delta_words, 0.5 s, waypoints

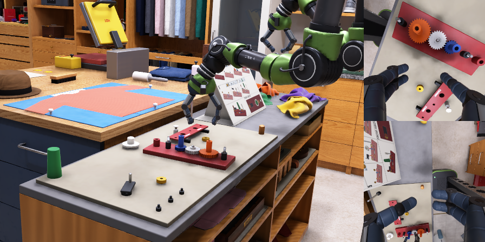R 384 156 1628, 5 100 -3, 88 -6 -47, 25, tips 0 -22 129, 12 21 131, -12 21 131. L 84 357 1314, 7 100 -3, -99 8 8, 61, tips 0 40 146, 12 -38 147, -12 -38 147. Base. Camera 480, 1 27 96, 100 -5 0

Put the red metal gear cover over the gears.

R near 1 close 1t500500500i500500500m500499500 L left 26 down 23 away 145 tipaway 2 cw 20 tipleft 2 open 1t500500500i500500500m500500500
